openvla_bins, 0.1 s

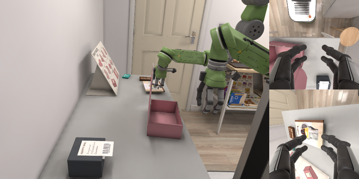R 144 -50 1266, -10 53 84, 3 85 -53, 40, tips 18 -28 147, 18 28 147, -18 28 147, -18 -28 147. L 269 64 734, -6 91 40, 2 41 -91, 41, tips 19 29 147, 18 -29 147, -18 -29 146, -18 29 147. Base. Camera 543, 6 -91 -40

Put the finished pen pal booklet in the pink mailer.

127 138 135 132 129 128 80 128 128 128 128 128 128 128 128 128 128 128 128 128 128 128 128 128 128 84 128 128 128 128 128 128 128 128 128 128 128 128 128 128 128
